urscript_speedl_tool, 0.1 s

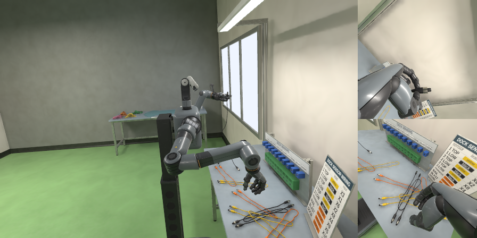R 300 605 1011, -37 91 18, 90 31 31, 24, tips 17 26 124, 25 67 125, 6 67 125, -14 67 121. L 380 245 1820, 25 -7 -97, -91 -37 -20, 1, tips 15 -33 107, 25 -56 109, 6 -45 64, -14 -42 56. Base. Camera 849, -2 22 98, 100 9 0

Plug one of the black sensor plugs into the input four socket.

speedl(in_tool([0.000, 0.000, 0.000, 0.00, 0.00, 0.00]), a=5) # right
rq_move(190) # right
set_thumb([0.000, 0.000, 0.000]) # right
set_index([0.000, 0.000, 0.000]) # right
set_middle([0.000, 0.000, 0.000]) # right
set_ring([0.000, 0.000, 0.000]) # right
speedl(in_tool([0.127, 0.054, 0.004, 0.00, 0.11, 0.22]), a=5) # left
rq_move(254) # left
set_thumb([0.000, 0.000, 0.000]) # left
set_index([0.000, 0.000, 0.000]) # left
set_middle([0.000, 0.000, 0.000]) # left
set_ring([0.000, 0.000, 0.000]) # left
set_base([0.000, 0.000, 0.00])
